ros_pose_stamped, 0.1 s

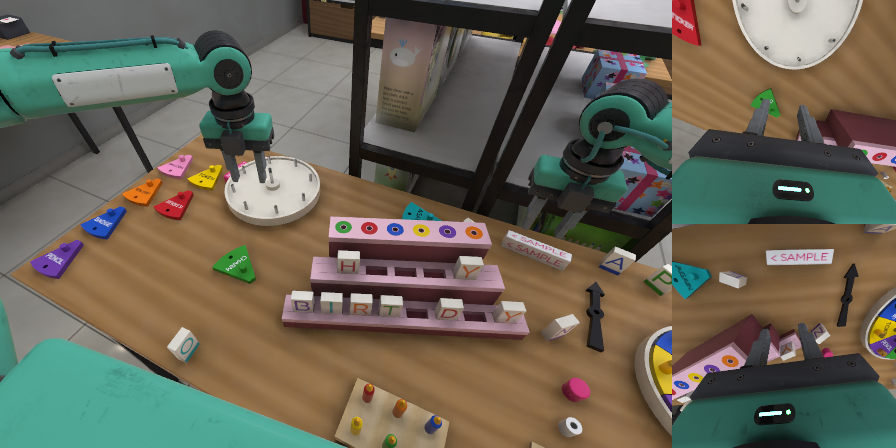R 599 -201 969, -1 0 -100, -8 -100 0, 42. L 550 337 985, 0 2 -100, 25 -97 -1, 42. Base. Camera 131 25 1390, 64 21 -74, 31 -95 0
right_pose: {position: {x: 0.5994, y: -0.2008, z: 0.9691}, orientation: {x: 0.999, y: -0.042, z: -0.004, w: 0.001}}
right_gripper: {position: 0.0418}
left_pose: {position: {x: 0.5496, y: 0.3375, z: 0.9855}, orientation: {x: -0.992, y: -0.127, z: 0.000, w: 0.008}}
left_gripper: {position: 0.0418}
base: {forward: 0.0000, left: 0.0000, turn_left: 0.000}

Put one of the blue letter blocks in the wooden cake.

right_pose: {position: {x: 0.6215, y: -0.2492, z: 0.9590}, orientation: {x: 0.998, y: -0.068, z: -0.003, w: 0.004}}
left_pose: {position: {x: 0.5497, y: 0.3372, z: 0.9854}, orientation: {x: -0.992, y: -0.127, z: 0.000, w: 0.008}}
base: {forward: 0.0001, left: 0.0001, turn_left: 0.000}
